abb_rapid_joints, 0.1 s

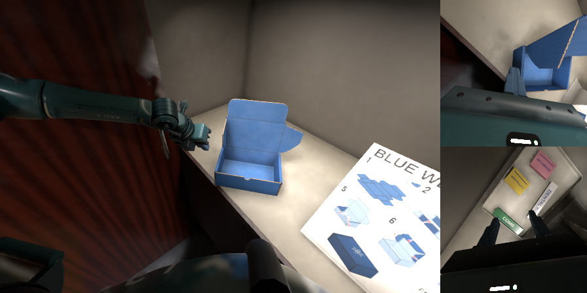R joints 113 71 -125 76 -93 81 -98, 455 -570 143, -2 -22 -97, -97 -22 7, 62. L joints 104 48 -119 110 -107 41 -114, 523 152 129, 45 -31 -84, -14 -95 27, 0. Torso joints 488. Base. Head 12 42. Camera 111 17 522, 72 15 -67, 20 -98 0
T_ROB_R: MoveAbsJ [112.9,70.8,-124.7,76.5,-92.7,81.0,-98.4], vmax, fine, tool0;
T_ROB_R: g_MoveTo 62.3;
T_ROB_L: MoveAbsJ [103.9,47.8,-118.7,109.6,-107.0,41.0,-113.5], vmax, fine, tool0;
T_ROB_L: g_MoveTo 0.0;
Set_torso [487.8];
Set_base [0.0,0.0,0.0];
Set_head [11.5,42.4];

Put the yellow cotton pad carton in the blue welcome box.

T_ROB_R: MoveAbsJ [111.0,72.3,-124.2,73.0,-91.1,78.2,-112.1], vmax, fine, tool0;
T_ROB_L: g_MoveTo 0.4;
Set_base [0.0,0.1,0.0];
